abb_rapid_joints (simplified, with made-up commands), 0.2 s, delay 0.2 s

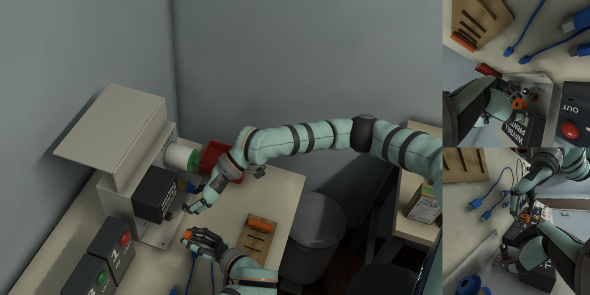R joints 57 39 -45 94 84 -55 -51, 579 -35 118, 66 15 -74, -21 98 0, 37, tips 13 15 104, 18 64 105, 4 64 105. L joints 81 41 -100 117 16 -85 16, 530 53 113, 98 21 0, -18 80 57, 20, tips 12 -23 104, 18 -55 105, 4 -56 105. Torso joints 236. Base. Camera 245 416 968, 33 -56 -76, -84 -54 3
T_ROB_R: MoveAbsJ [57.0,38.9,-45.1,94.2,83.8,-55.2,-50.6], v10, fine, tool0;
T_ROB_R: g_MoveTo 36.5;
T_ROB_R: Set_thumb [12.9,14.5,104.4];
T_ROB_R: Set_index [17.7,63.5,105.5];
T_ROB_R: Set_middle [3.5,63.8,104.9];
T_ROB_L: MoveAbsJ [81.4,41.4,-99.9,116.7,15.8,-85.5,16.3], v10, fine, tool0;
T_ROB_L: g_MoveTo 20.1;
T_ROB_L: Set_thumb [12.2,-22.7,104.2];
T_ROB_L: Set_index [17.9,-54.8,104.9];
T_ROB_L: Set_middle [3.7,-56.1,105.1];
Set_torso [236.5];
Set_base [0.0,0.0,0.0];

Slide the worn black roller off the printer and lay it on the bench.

T_ROB_R: MoveAbsJ [58.1,31.8,-47.0,88.6,76.5,-51.8,-51.2], v150, fine, tool0;
T_ROB_R: g_MoveTo 36.8;
T_ROB_R: Set_thumb [13.1,14.2,104.5];
T_ROB_R: Set_index [17.7,63.7,105.5];
T_ROB_R: Set_middle [3.5,64.4,105.0];
T_ROB_L: MoveAbsJ [86.2,52.7,-100.0,128.6,23.2,-86.7,9.9], v300, fine, tool0;
T_ROB_L: g_MoveTo 4.7;
T_ROB_L: Set_thumb [13.2,-35.1,101.2];
T_ROB_L: Set_index [17.6,-48.6,103.0];
T_ROB_L: Set_middle [3.7,-50.1,103.1];
Set_base [-0.1,0.0,0.0];
